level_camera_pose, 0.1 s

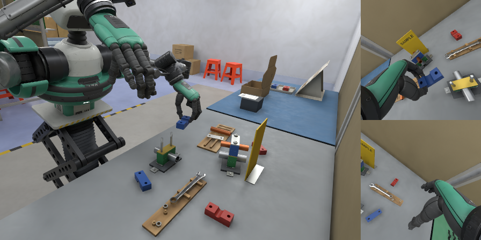R -100 123 436, 0 100 0, 82 0 -58, 96, tips 15 -12 123, 21 106 124, 4 106 125, -13 107 122, -28 104 102. L 42 323 732, 0 100 0, -91 0 41, 24, tips 15 -26 124, 23 -66 125, 6 -65 125, -10 -42 56, -22 -42 51. Base. Camera 483, 2 42 91, 100 -6 0
R475531359500600500582500442096t500500500i500500500m500500500r500500500l500500500 L511581433500600500409500541024t500500500i500500500m500500500r500500500l500500500 B500500500

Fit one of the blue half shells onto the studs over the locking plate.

L500578423499600500416499555010t502477493i498513496m500511496r500500501l501501501
